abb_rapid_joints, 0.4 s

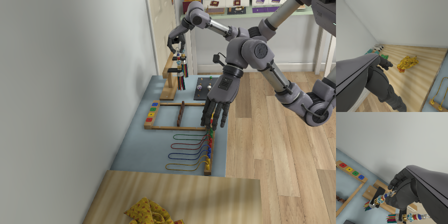R joints 33 14 90 4 -87 13, 620 -394 274, 0 -1 -100, 96 -28 0, 19, tips 15 30 124, 22 63 126, 5 64 125, -11 40 66, -27 37 59. L joints 30 8 115 160 111 -146, 559 266 330, 9 0 -100, -67 -74 -6, 96, tips 15 12 123, 26 -105 124, 5 -106 125, -16 -106 122, -40 -102 103. Torso joints 599. Base. Camera 711 1066 934, 0 -82 -58, -99 8 -11
T_ROB_R: MoveAbsJ [32.9,14.3,89.9,3.9,-86.9,13.5], vmax, fine, tool0;
T_ROB_R: g_MoveTo 18.7;
T_ROB_R: Set_thumb [14.9,29.9,124.4];
T_ROB_R: Set_index [21.9,63.1,125.6];
T_ROB_R: Set_middle [5.0,64.0,125.4];
T_ROB_R: Set_ring [-11.3,39.8,65.9];
T_ROB_R: Set_little [-27.0,37.4,59.4];
T_ROB_L: MoveAbsJ [29.9,7.6,115.1,159.8,111.5,-146.5], vmax, fine, tool0;
T_ROB_L: g_MoveTo 96.0;
T_ROB_L: Set_thumb [15.0,12.0,123.1];
T_ROB_L: Set_index [25.9,-105.4,124.4];
T_ROB_L: Set_middle [5.0,-106.2,125.3];
T_ROB_L: Set_ring [-16.1,-106.4,121.7];
T_ROB_L: Set_little [-39.7,-102.0,103.2];
Set_torso [598.7];
Set_base [0.0,0.0,0.0];

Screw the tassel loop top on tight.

T_ROB_R: MoveAbsJ [37.4,25.8,82.9,44.2,-89.5,-30.3], vmax, fine, tool0;
T_ROB_R: Set_thumb [14.9,30.0,124.4];
T_ROB_R: Set_index [22.0,63.0,125.6];
T_ROB_R: Set_middle [5.0,64.2,125.4];
T_ROB_R: Set_ring [-11.5,40.5,65.4];
T_ROB_R: Set_little [-27.3,37.4,59.0];
T_ROB_L: MoveAbsJ [29.9,7.6,115.0,159.7,111.4,-146.5], vmax, fine, tool0;
Set_base [0.1,-0.1,0.0];
